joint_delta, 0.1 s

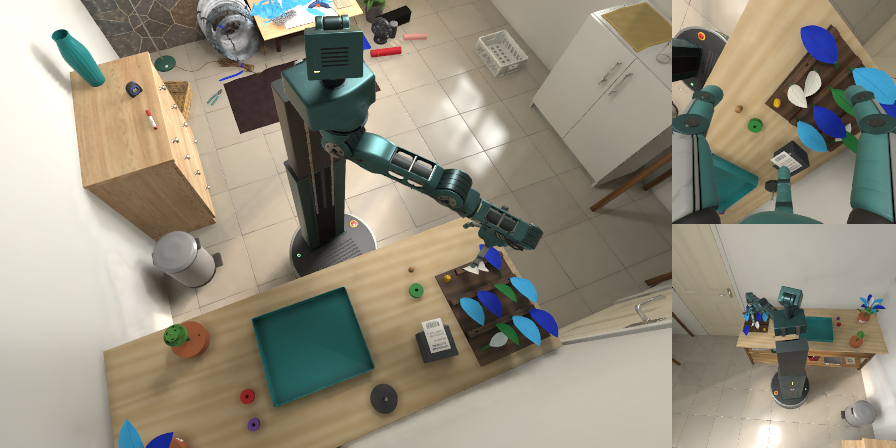R joints -32 78 2 22 -114 35, 516 314 282, 0 0 -100, 100 0 0, 148, tips 0 -84 153, 73 42 153, -73 42 153. Torso joints 789. Base. Camera 631 -349 1478, -35 20 -92, 52 85 -1

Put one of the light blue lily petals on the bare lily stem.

R500499502502498500500 B535499471
